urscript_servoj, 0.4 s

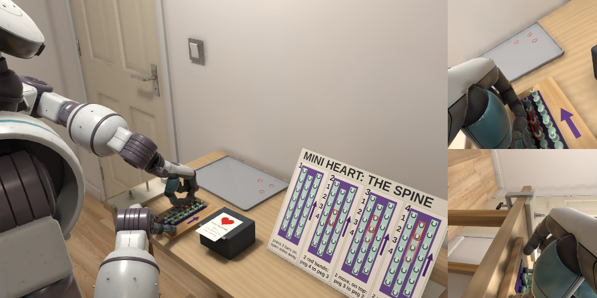R joints 25 14 -50 127 13 -53 -62, 463 191 29, 76 20 -62, -21 98 7, 43, tips 13 15 152, 21 103 153, 8 55 93. L joints 83 65 -89 131 24 -73 92, 571 236 41, 3 -5 -100, -98 -21 -2, 0, tips 24 -48 133, 28 -62 134, 9 -56 79. Torso joints 475. Camera 20 -893 832, 48 76 -44, 83 -55 -5
servoj([0.4424, 0.2495, -0.8799, 2.2119, 0.2206, -0.9320, -1.0887]) # right
rq_move(163) # right
set_thumb([0.013, 0.015, 0.152]) # right
set_index([0.021, 0.103, 0.153]) # right
set_middle([0.008, 0.055, 0.093]) # right
servoj([1.4488, 1.1409, -1.5558, 2.2860, 0.4136, -1.2664, 1.6018]) # left
rq_move(255) # left
set_thumb([0.024, -0.048, 0.133]) # left
set_index([0.028, -0.062, 0.134]) # left
set_middle([0.009, -0.056, 0.079]) # left
set_torso([0.475])

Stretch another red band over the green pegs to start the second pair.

servoj([0.4481, 0.2485, -0.8825, 2.1897, 0.2287, -0.9450, -1.0886]) # right
rq_move(169) # right
set_thumb([0.025, 0.016, 0.153]) # right
set_index([0.027, 0.098, 0.154]) # right
set_middle([0.009, 0.055, 0.093]) # right
servoj([1.4299, 1.1435, -1.5552, 2.2940, 0.3303, -1.2736, 1.6349]) # left
rq_move(254) # left
set_thumb([0.027, -0.067, 0.123]) # left
set_index([0.032, -0.046, 0.123]) # left
set_middle([0.009, -0.055, 0.079]) # left
